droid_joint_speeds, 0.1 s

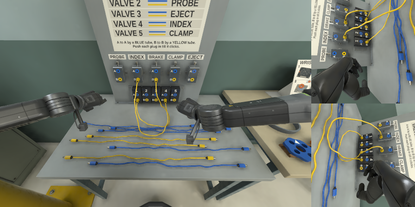R joints 115 44 -125 126 28 -58 49, 509 -163 144, 52 -38 -76, 66 75 8, 13, tips 17 27 107, 17 67 108, 6 43 74, -10 40 66, -22 39 59. L joints 107 68 -113 114 43 -42 12, 549 320 154, 49 42 -77, -69 73 -5, 13, tips 17 -27 106, 17 -67 108, 7 -43 74, -10 -40 66, -21 -39 59. Torso joints 264. Base. Head 0 38. Camera 111 1 561, 75 0 -66, 0 -100 0

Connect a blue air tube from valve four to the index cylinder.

[-0.22, -0.31, 0.04, -0.24, 0.14, -0.76, 0.36, 0.86, 0.000, 0.000, 0.000, 0.000, 0.000, 0.000, 0.000, 0.000, 0.000, 0.000, 0.000, 0.000, 0.000, 0.000, 0.000, -0.26, 0.01, 0.05, -0.18, -0.43, -0.35, 0.48, 0.86, 0.000, 0.000, 0.000, 0.000, 0.000, 0.000, 0.000, 0.000, 0.000, 0.000, 0.000, 0.000, 0.000, 0.000, 0.000, 0.000, 0.000, 0.000, 0.00, 0.00, 0.00]
